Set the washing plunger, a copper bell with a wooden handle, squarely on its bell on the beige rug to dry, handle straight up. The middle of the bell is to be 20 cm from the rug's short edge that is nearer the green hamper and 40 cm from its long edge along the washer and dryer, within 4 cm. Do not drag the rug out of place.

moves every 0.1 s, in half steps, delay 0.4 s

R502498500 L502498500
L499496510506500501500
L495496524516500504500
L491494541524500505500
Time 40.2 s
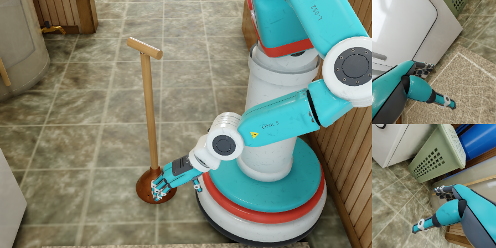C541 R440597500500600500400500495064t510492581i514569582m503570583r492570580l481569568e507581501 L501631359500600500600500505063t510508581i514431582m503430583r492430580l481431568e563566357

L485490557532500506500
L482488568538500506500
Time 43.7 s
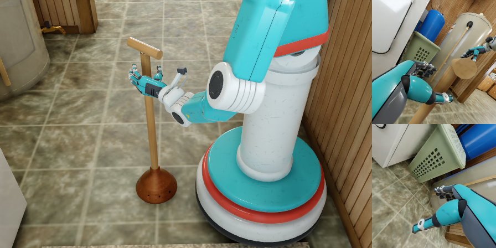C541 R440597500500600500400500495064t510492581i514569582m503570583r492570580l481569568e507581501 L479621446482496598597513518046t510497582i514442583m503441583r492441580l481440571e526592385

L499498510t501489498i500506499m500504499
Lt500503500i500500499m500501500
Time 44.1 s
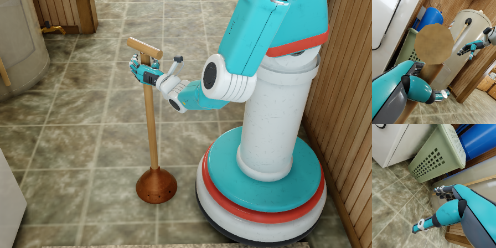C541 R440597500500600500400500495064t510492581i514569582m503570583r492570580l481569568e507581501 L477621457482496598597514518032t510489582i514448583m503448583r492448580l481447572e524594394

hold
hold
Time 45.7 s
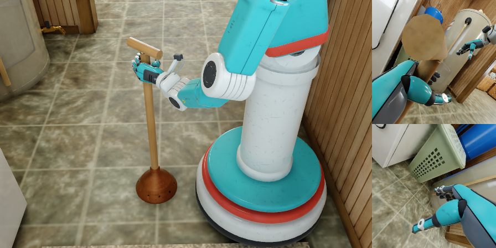C541 R440597500500600500400500495064t510492581i514569582m503570583r492570580l481569568e507581501 L477621458482496598597513518028t508499582i514461581m503461580r492461578l481460571e524594395

Lm500507489r501508490l503508492
Lm500504491r501507489l503505492
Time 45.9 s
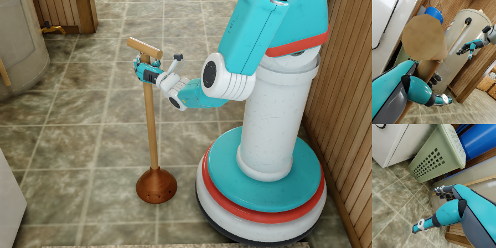C541 R440597500500600500400500495064t510492581i514569582m503570583r492570580l481569568e507581501 L477621458482496598597513518021t508500582i514470578m503469575r492468574l485467569e524594395

Lm500501493r501504491l502503494
Lm500500495r500502493l502501495
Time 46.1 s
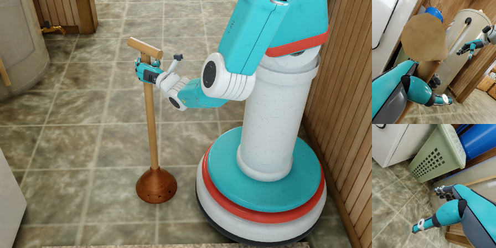C541 R440597500500600500400500495064t510492581i514569582m503570583r492570580l481569568e507581501 L477621458482496598597513518015t508501582i513477572m503476569r493475569l486473565e524594395

Li500502497m500499495r500500495l502501495
Li501504495m500498496r500499495l502501495
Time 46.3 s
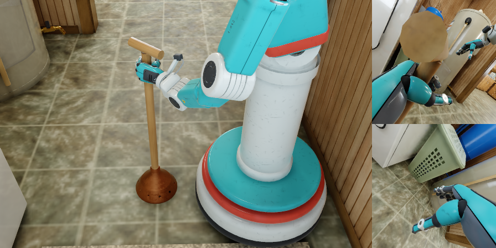C541 R440597500500600500400500495064t510492581i514569582m503570583r492570580l481569568e507581501 L477621458482496598597513518010t508501582i512481568m503481562r494481562l487479560e524594395

Lt499500500i502504494m500498496r500499496l502500495
Lt497497499i502504495m500498496r499498496l502500495
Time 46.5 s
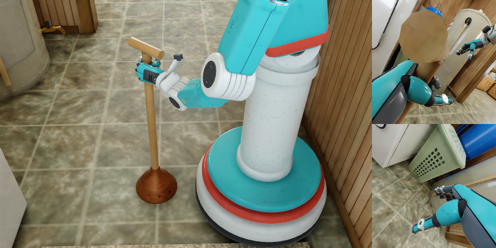C541 R440597500500600500400500495064t510492581i514569582m503570583r492570580l481569568e507581501 L477621458482496598597513518009t508501582i512482567m503482557r495484556l488482555e524594395

Lt494497499i501502497m500498496r499498496l502499496
L502496498t493495498m501498496r499498496l502499496
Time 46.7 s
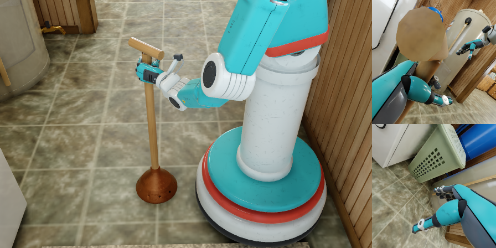C541 R440597500500600500400500495064t510492581i514569582m503570583r492570580l481569568e507581501 L477621458482496598597513518009t508501582i512483566m503482554r495484553l488482553e524594395

L500492498t496494499m501498496r499498496l502499496
L500486498t499494499m501498496r499498496l502499495
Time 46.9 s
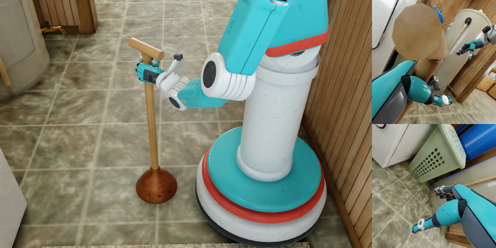C541 R440597500500600500400500495064t510492581i514569582m503570583r492570580l481569568e507581501 L477621458482496598597513518008t508501582i513485563m503480551r495483550l488482550e524594395

L503476494500498500500t500495499m500498496r499498496
L504462480500492500500t495504500r500498496
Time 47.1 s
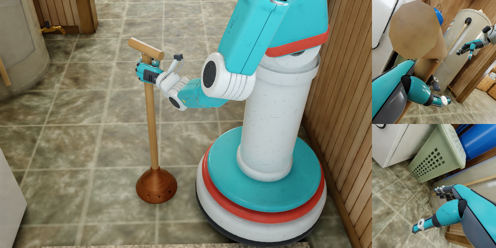C541 R440597500500600500400500495064t510492581i514569582m503570583r492570580l481569568e507581501 L477621458482496598597513518006t505499581i514487561m503480550r495483548l488482549e524594395

L504452464500486500500t490507498
L507460436500476500500t488509496e540496448
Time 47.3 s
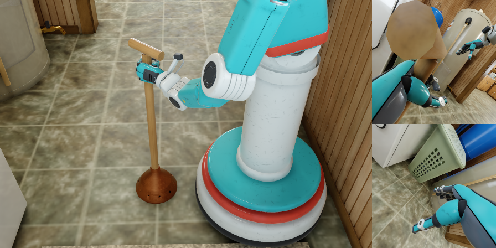C541 R440597500500600500400500495064t510492581i514569582m503570583r492570580l481569568e507581501 L477621458482496598597513518003t501496580i514487561m504479549r494482547l488482548e524594395

L512474415498468502500t489506495
L513488405498464502500t492500497
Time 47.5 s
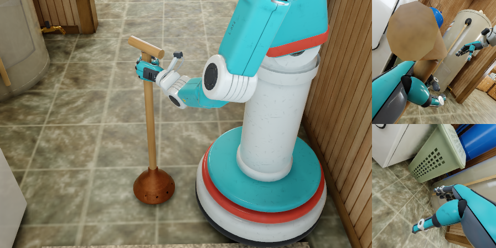C541 R440597500500600500400500495064t510492581i514569582m503570583r492570580l481569568e507581501 L477619457482495598597513519000t501493580i514487560m504479548r494482546l488481547e525594393

L513496403500462500500t497493499
L514498401500462500500
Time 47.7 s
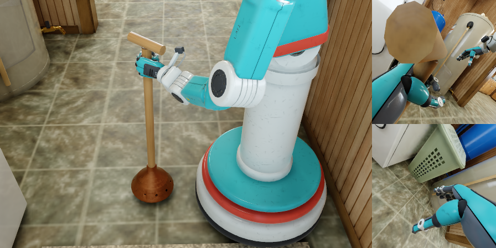C541 R440597500500600500400500495064t510492581i514569582m503570583r492570580l481569568e507581501 L477614454477495597596513524004t497497580i514487560m504479548r494481546l488481547e529594388

L516498401498462500500
L516498401500462500500
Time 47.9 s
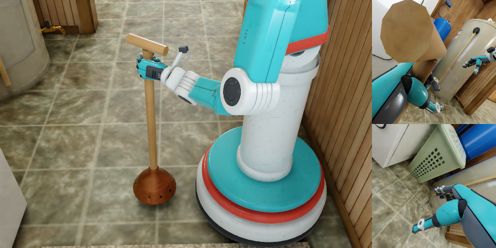C541 R440597500500600500400500495064t510492581i514569582m503570583r492570580l481569568e507581501 L478611445466495594593513535009t489501577i514487560m504479548r495481546l488481547e535593382

L516498401500462500500
L514498399500462500500e521478474
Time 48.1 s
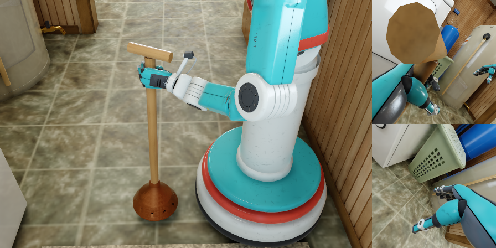C541 R440597500500600500400500495064t510492581i514569582m503570583r492570580l481569568e507581501 L479611434453495588587513547007t486500576i514487560m504479548r494481546l488481547e540592378

L516500399500462500500
R502500500 L516500399500462500500
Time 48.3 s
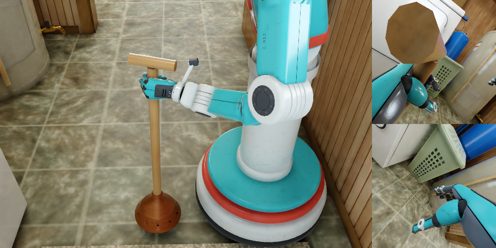C541 R440597500500600500400500495064t510492581i514569582m503570583r492570580l481569568e507581501 L480611423441496581580513559003t486495576i514487560m504479548r494481546l488481547e545589374

L516498399498462500500
L518498399498462500500
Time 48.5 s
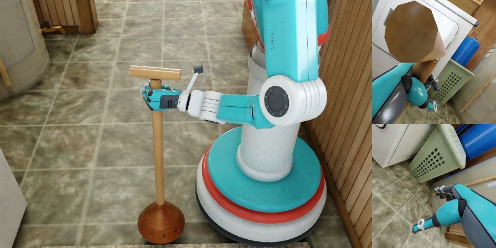C541 R440597500500600500400500495064t510492581i514569582m503570583r492570580l481569568e507581501 L481611412430496572571513570002t487495576i514487560m504479548r495481546l488481547e549587371

L520498398500460500500
L520498398500460500500
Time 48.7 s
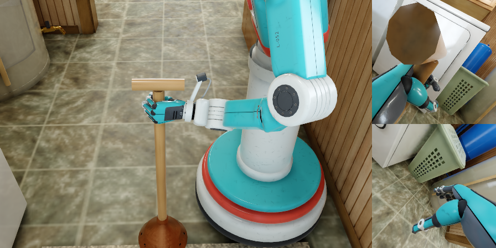C541 R440597500500600500400500495064t510492581i514569582m503570583r492570580l481569568e507581501 L482611401421496561561513579002t486495576i514487560m504479548r494481546l488481547e551584368

L520498398500462500500
L520500398500462500500e497488488
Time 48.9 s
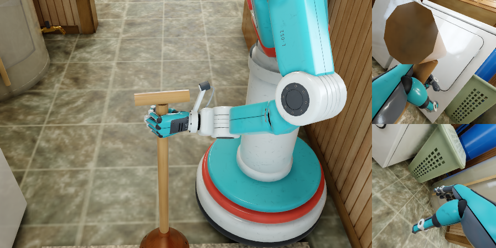C541 R440597500500600500400500495064t510492581i514569582m503570583r492570580l481569568e507581501 L484611390414496550549513586002t486495576i514487560m504479548r495481546l488481547e554582366

L520500400498462500500
L518502414498466500500
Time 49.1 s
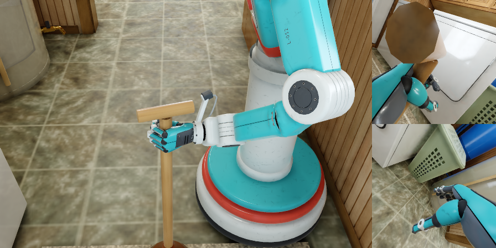C541 R440597500500600500400500495064t510492581i514569582m503570583r492570580l481569568e507581501 L486611378407496537536513592002t486495576i514487560m504479548r494481546l488481547e556580364

L516506429500474500500
L512510451500482500500
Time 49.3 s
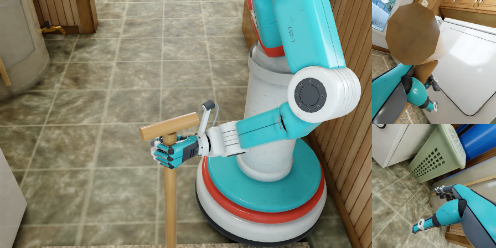C541 R440597500500600500400500495064t510492581i514569582m503570583r492570580l481569568e507581501 L488611367403495524523513596002t486495576i514487560m504479548r494481546l488481547e557578363

L507510473500488498500
L503506488
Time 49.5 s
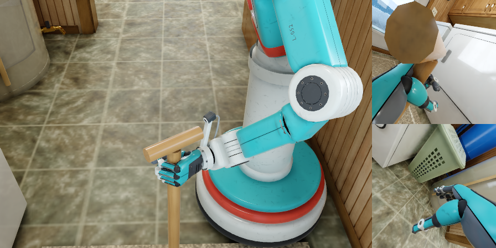C541 R440597500500600500400500495064t510492581i514569582m503570583r492570580l481569568e507581501 L489611356401495511510513599002t486495576i514487560m504479548r495481546l488481547e556577362

L502502496
hold
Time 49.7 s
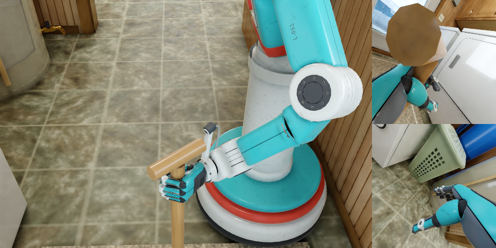C541 R440597500500600500400500495064t510492581i514569582m503570583r492570580l481569568e507581501 L491612347400495501501513599002t486495576i514487560m504479548r494481546l488481547e556577362

hold
hold
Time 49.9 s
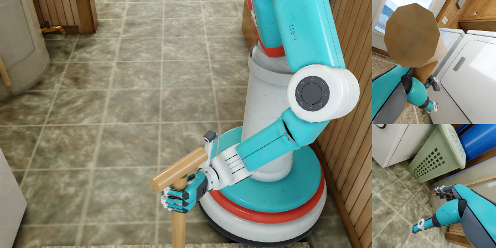C541 R440597499500600500400500495064t510492581i514569582m503570583r492570580l481569568e507581501 L492613344400495497496513599002t486495576i514487560m504479548r494481546l488481547e556578363

hold
L500496502
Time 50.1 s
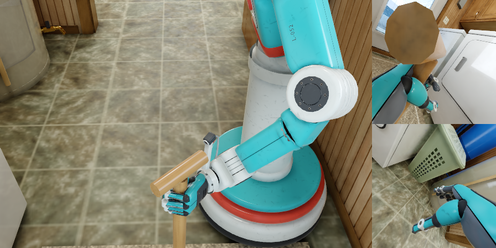C541 R440597500500600500400500495064t510492581i514569582m503570583r492570580l481569568e507581501 L492614343400495496495513599002t486495576i514487560m504479548r494481546l488481547e556578363

hold
hold
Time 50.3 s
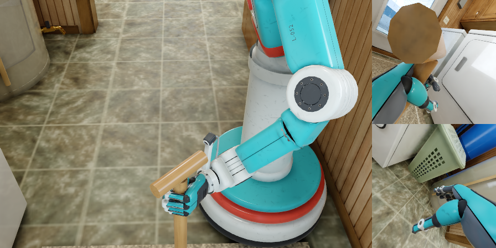C541 R440597500500600500400500495064t510492581i514569582m503570583r492570580l481569568e507581501 L492614343400496496495513599002t486495576i514487560m504479548r494481546l488481547e556578363

L502508502502498496500
L502518502506500497500
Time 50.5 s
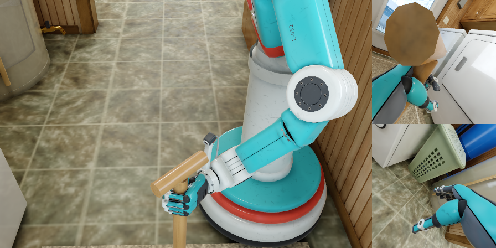C541 R440597500500600500400500495064t510492581i514569582m503570583r492570580l481569568e507581501 L492614343400496496495513599002t486495576i514487560m504479548r494481546l488481547e556578363

L502520502
L502516502502500498500
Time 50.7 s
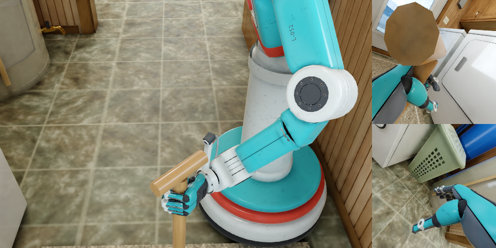C541 R440597500500600500400500495064t510492581i514569582m503570583r492570580l481569568e507581501 L492614344400495496495513599002t486495576i514487560m504479548r494481546l488481547e556578363

L500510500
L500506500
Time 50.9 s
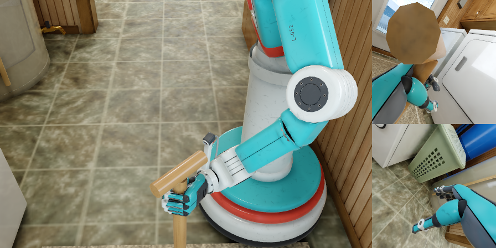C541 R440597500500600500400500495064t510492581i514569582m503570583r492570580l481569568e507581501 L492615344400496495495512599002t486495576i514487560m504479548r494481546l488481547e555579363

L502502500
hold
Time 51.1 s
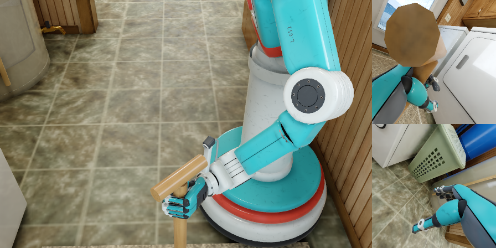C541 R440597500500600500400500495064t510492581i514569582m503570583r492570580l481569568e507581501 L492617344400496496495510599002t486495576i514487560m504479548r494481546l488481547e555580364

hold
hold
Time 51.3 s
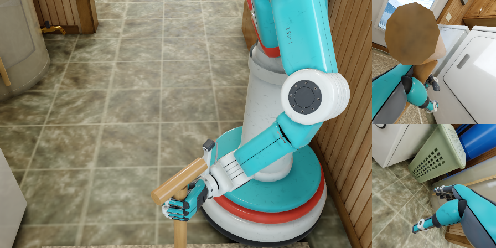C541 R440597500500600500400500495064t510492581i514569582m503570583r492570580l481569568e507581501 L492619344400497496495510599002t486495576i514487560m504479548r494481546l488481547e554581365

L500502500500500500500t502501501m500499498r500499498l501500498
L500504500t500499500m500500499r500500499l500501500
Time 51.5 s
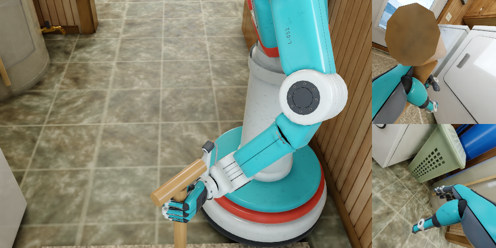C541 R440597500500600500400500495064t510492581i514569582m503570583r492570580l481569568e507581501 L492619344400497496495510599002t486495576i514487560m504479548r494481546l488481547e554582366

L502502502t499502500i500498501m500499501r500499501l499499501
Lt498504500i500496503m500497502r499498501
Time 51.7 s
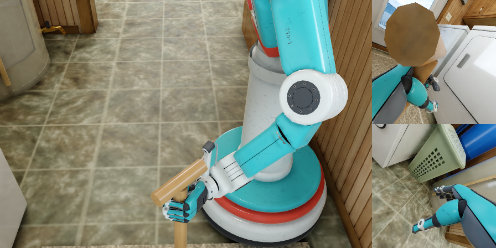C541 R440597500500600500400500495064t510492581i514569582m503570583r492570580l481569568e507581501 L492619344400497496495510599002t486495576i514487560m504479548r494481546l488481547e554581366

L506500501t505510502i499485513m500492512r498492512l497493511
L512500501t515512504i498458523m499461531r497464531l495468524
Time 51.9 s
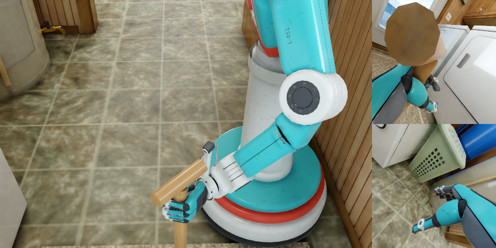C541 R440597500500600500400500495064t510492581i514569582m503570583r492570580l481569568e507581501 L492620344400496496495510599002t487495576i514487560m504478548r495481547l488481547e554582366

L520500502t521510504i499450517m499451528r498443526l496447513
L534498504t515504503i500464507m499464517r499458516l496456505
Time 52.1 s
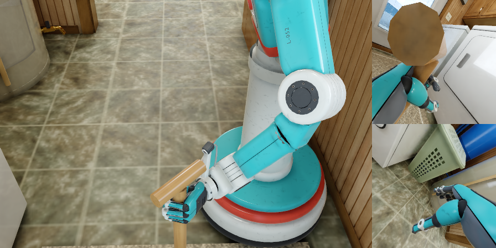C541 R440597500500600500400500495064t510492581i514569582m503570583r492570580l481569568e507581501 L492620344400497496495510599003t487495576i514486561m504479549r495481548l487481548e553582366

L562498503t509500502i501483498m500485502r500483501l497479496
L590498504t504499501m500497500r500499500l500498500
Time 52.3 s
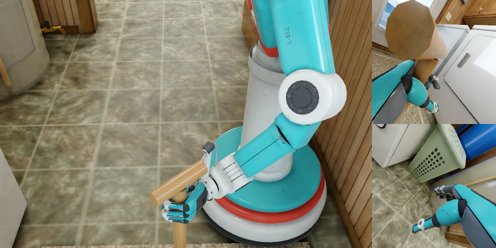C541 R440597500500600500400500495064t510492581i514569582m503570583r492570580l481569568e507581501 L492620344400497496496510599012t487500577i514481565m504476553r494479551l485480551e554582366

L602498506i501497499l500501501e539476496
L602498504t502500500m500498500r500498500
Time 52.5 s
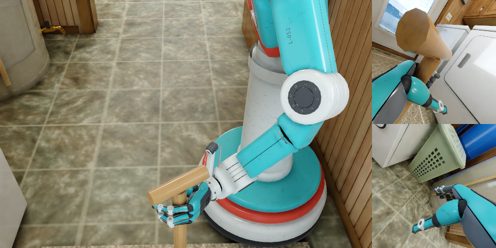C541 R440597500500600500400500495064t510492581i514569582m503570583r492570580l481569568e507581501 L494620344400497496495510599050t499508580i512449585m503448581r492450579l485452572e555581366

L602500504
L598500505i500498499m500499500
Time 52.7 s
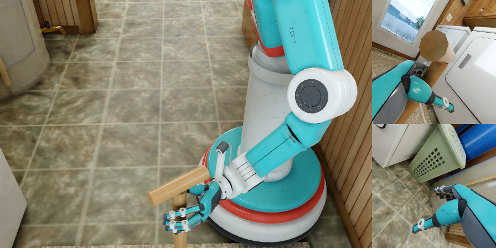C541 R440597500500600500400500495064t510492581i514569582m503570583r492570580l481569568e507581501 L500620344400497496495510599063t507509581i513434583m503433583r492431580l482430567e558580366

L576498505
L548500504
